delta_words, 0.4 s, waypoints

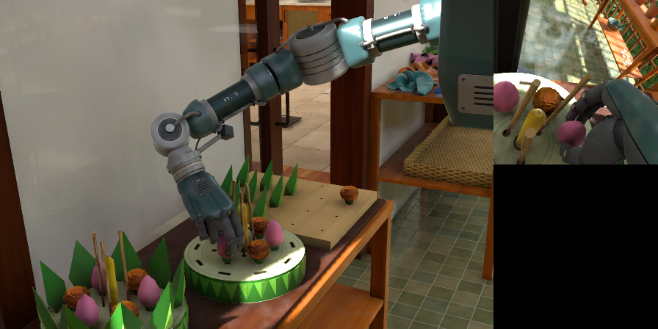R -57 506 992, 15 99 8, 51 0 -86, 27, tips 15 25 124, 24 66 125, 7 67 125, -10 41 61, -22 40 55. Base. Camera 601, -1 34 94, 100 4 0

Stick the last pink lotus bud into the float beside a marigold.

R down 5 away 1 tipaway 0 close 15t500504499i500499500m500498499r500500500l501500501 B500500500
